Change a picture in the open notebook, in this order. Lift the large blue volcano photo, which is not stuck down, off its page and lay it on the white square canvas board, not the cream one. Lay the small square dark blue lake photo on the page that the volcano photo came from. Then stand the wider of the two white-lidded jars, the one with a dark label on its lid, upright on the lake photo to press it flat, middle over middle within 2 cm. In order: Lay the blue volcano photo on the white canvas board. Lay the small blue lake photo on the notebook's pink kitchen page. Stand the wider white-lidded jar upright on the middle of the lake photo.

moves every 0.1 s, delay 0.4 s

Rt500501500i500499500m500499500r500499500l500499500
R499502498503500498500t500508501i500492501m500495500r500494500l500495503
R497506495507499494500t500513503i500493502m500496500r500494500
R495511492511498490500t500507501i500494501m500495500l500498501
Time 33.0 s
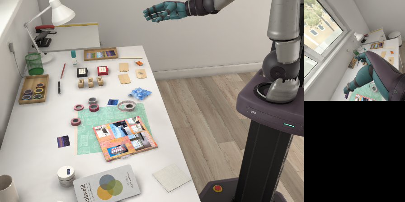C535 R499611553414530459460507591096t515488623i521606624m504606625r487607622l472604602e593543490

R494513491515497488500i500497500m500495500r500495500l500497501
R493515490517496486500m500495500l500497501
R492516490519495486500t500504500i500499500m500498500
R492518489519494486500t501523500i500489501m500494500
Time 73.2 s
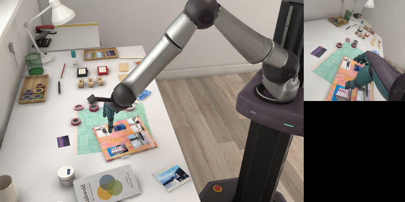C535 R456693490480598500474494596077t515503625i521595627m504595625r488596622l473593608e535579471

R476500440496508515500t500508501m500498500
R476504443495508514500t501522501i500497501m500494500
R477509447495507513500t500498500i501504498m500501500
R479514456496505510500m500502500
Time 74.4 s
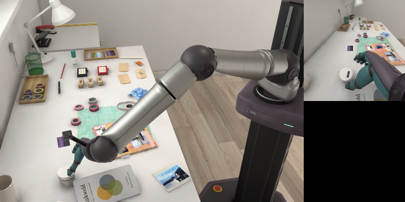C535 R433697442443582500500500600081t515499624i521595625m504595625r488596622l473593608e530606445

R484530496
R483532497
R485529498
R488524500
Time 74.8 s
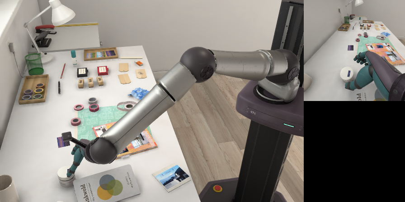C535 R432697441443582500500500600081t515499624i521595625m504595625r488596622l473593608e530608445

R493515500
hold
hold
hold
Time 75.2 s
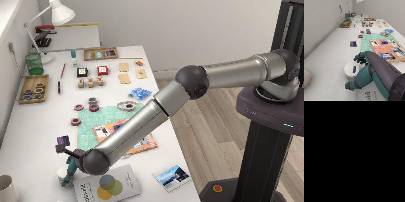C535 R426708440443582500500500600081t515499624i521595625m504595625r488596622l473593608e527623445

hold
Rt500512500i500487500m500488500r500489500l499487501
hold
Rt500511500i500488500m500488500r500489500l500487500
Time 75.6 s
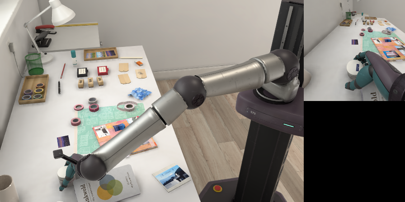C535 R424712440443582500500500600081t515499624i521595625m504595625r488596622l473593608e527630446

Rt500510500i500488500m500488500r500489500l500491500
Rt500510500i500488500m500488500r500488500l500494500
Rt500510500i500495500m500493500r500488500l500496500
Rt500506499i500498499m500499499r500494499
Rt502524495i500490498m500495498
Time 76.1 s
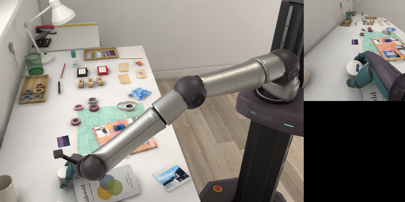C535 R424712440443582500500500600058t515510624i521582625m504583625r488585622l473579609e527630445

Rt503539488i499480495m500489497r500495499
Rt503543485i499477494m500487496r500494499
R501493501t503543484i499474493m501483495l500498500
R501483501r501493498l500497500
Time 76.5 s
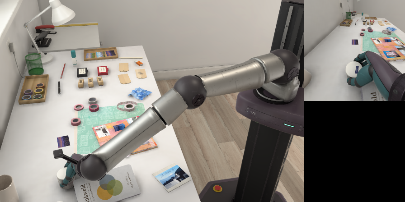C535 R424712440443582500500500600047t515514625i521575625m504577626r488572622l473573609e527630445

R501473500e502478497
R501467500t501539486i500477494m500484496
R501471500t499532491i500481496m500487497r500495499
R501481501t500537488i499479495m500486496
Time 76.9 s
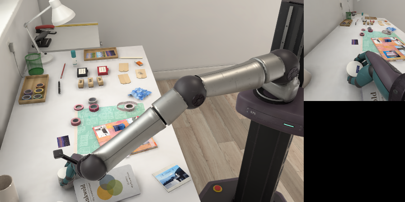C535 R424712440443582500500500600043t516518624i521574625m504577625r487572622l473573609e527630445

Rt501541485i499477494m501485496
Rt501543484i499476493m501484496r501494499
hold
hold
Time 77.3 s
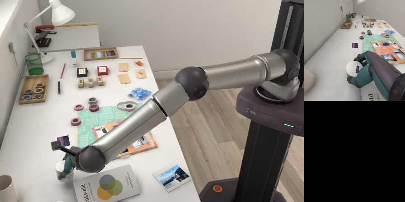C535 R424703440443582500500500600043t517517624i522574625m504576625r488571621l473570609e527621445

R507490510500502500500
R513482521499504499500
R520477536499508498500
R525479546499510498500
